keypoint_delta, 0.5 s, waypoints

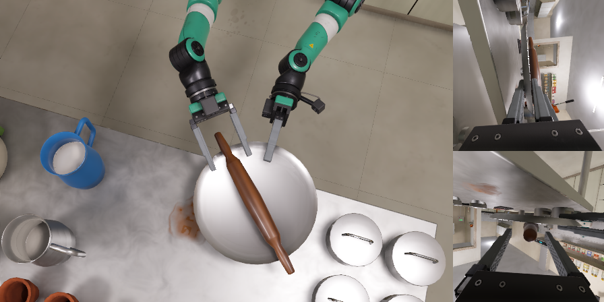R 2 872 254, 38 23 -89, 92 0 40, 72. L 88 906 266, -29 -1 -96, 0 -100 1, 14. Base. Camera 1815, -1 95 30, 100 1 0

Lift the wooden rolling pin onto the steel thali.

R466505557468479493490477480 L501499500500501501500491501 B500500500
